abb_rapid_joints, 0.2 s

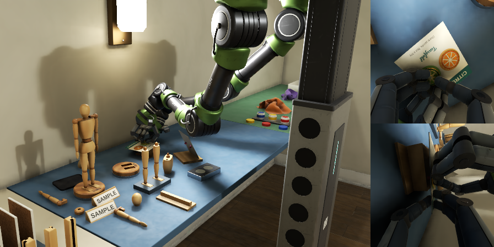R joints -4 37 38 36 -79 -99, 642 19 44, -9 96 -26, -2 26 97, 0, tips 0 -5 144, 12 8 146, -12 7 146. L joints -29 24 78 -43 -89 -106, 603 33 49, 5 5 -100, 65 75 7, 7, tips 0 13 130, 12 -12 131, -12 -11 130. Torso joints 624. Base. Camera -389 1140 594, 55 -78 -29, -81 -58 3
T_ROB_R: MoveAbsJ [-4.3,37.5,38.3,35.8,-79.0,-99.2], vmax, fine, tool0;
T_ROB_R: g_MoveTo 0.0;
T_ROB_R: Set_thumb [0.0,-5.3,144.3];
T_ROB_R: Set_index [11.5,7.9,145.8];
T_ROB_R: Set_middle [-11.5,6.5,145.8];
T_ROB_L: MoveAbsJ [-28.6,23.5,77.8,-42.8,-89.4,-106.5], vmax, fine, tool0;
T_ROB_L: g_MoveTo 6.8;
T_ROB_L: Set_thumb [0.0,12.6,129.6];
T_ROB_L: Set_index [11.5,-12.0,130.5];
T_ROB_L: Set_middle [-11.5,-10.5,130.1];
Set_torso [624.2];
Set_base [0.0,0.0,0.0];

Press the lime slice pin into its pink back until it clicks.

T_ROB_R: MoveAbsJ [-4.3,37.6,38.0,35.7,-78.9,-99.3], vmax, fine, tool0;
T_ROB_R: Set_thumb [0.0,13.9,133.5];
T_ROB_R: Set_index [11.5,-12.1,135.4];
T_ROB_R: Set_middle [-11.5,-8.3,138.9];
T_ROB_L: MoveAbsJ [-28.6,23.0,76.6,-42.8,-88.2,-105.6], vmax, fine, tool0;
T_ROB_L: g_MoveTo 8.7;
T_ROB_L: Set_thumb [0.0,12.6,128.9];
T_ROB_L: Set_index [11.5,-12.8,131.6];
T_ROB_L: Set_middle [-11.5,-13.3,132.0];
Set_base [-0.1,0.0,0.0];
